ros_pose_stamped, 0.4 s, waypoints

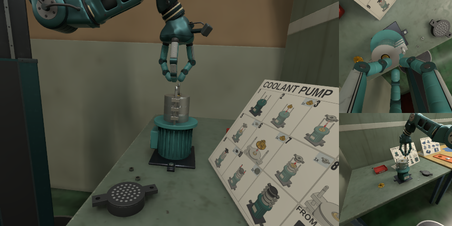R 426 347 262, 0 0 -100, -41 -91 0, 18, tips 0 -17 152, 15 9 152, -15 8 152. Base. Camera 811 -70 287, -67 70 -23, 71 70 5
pose: {position: {x: 0.4261, y: 0.3472, z: 0.2616}, orientation: {x: 0.978, y: -0.209, z: 0.003, w: 0.002}}
gripper: {position: 0.0181}
thumb: {thumb_x: 0.0000, thumb_y: -0.0172, thumb_z: 0.1523}
index: {index_x: 0.0154, index_y: 0.0089, index_z: 0.1521}
middle: {middle_x: -0.0147, middle_y: 0.0085, middle_z: 0.1522}
base: {forward: 0.0000, left: 0.0000, turn_left: 0.000}

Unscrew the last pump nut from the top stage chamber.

pose: {position: {x: 0.4135, y: 0.3746, z: 0.2614}, orientation: {x: 0.984, y: -0.180, z: 0.001, w: 0.002}}
gripper: {position: 0.0196}
thumb: {thumb_x: 0.0000, thumb_y: -0.0179, thumb_z: 0.1527}
index: {index_x: 0.0158, index_y: 0.0092, index_z: 0.1526}
middle: {middle_x: -0.0154, middle_y: 0.0093, middle_z: 0.1529}
